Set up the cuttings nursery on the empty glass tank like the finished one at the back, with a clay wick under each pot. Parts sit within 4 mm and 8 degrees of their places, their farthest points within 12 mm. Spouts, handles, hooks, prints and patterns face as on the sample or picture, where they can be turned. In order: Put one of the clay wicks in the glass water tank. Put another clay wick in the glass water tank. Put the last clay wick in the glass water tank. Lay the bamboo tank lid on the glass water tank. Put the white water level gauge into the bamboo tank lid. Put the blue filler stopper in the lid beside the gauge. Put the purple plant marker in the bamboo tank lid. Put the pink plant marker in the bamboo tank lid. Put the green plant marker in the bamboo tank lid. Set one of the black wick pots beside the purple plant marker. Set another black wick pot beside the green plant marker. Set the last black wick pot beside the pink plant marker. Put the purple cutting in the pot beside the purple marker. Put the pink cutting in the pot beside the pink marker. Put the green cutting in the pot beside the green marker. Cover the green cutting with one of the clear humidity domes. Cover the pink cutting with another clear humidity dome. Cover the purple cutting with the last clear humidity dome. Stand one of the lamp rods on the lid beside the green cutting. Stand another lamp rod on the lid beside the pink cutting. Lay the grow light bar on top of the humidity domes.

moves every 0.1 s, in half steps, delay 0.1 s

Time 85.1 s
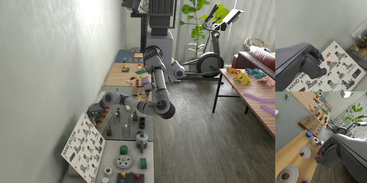C527 R528742699513599499512499599007t515535625i521557626m505557625r488543555l472540551e590661656 L433689525484599505594517470023t515472624i522434625m505434625r489460566l473462560e537641478

R500510500
R498510500
R498508500
R500510500
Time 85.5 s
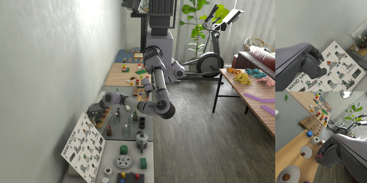C527 R527744699513599500512499599007t515535625i521557626m505557625r488543555l472540551e590661656 L433689525484599505594517470023t515472624i522434625m505434625r489460566l473462560e537641478

R502510500
R500510500
R500508500i499488496m500496499
R500504500
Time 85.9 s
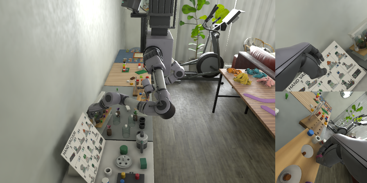C527 R527746699513599500512499599007t515535625i521557626m505556625r488543555l472540551e589662656 L433689525484599505594517470023t515472624i522434625m505434625r489460566l473462560e537641478

hold
hold
R500500500
hold
hold
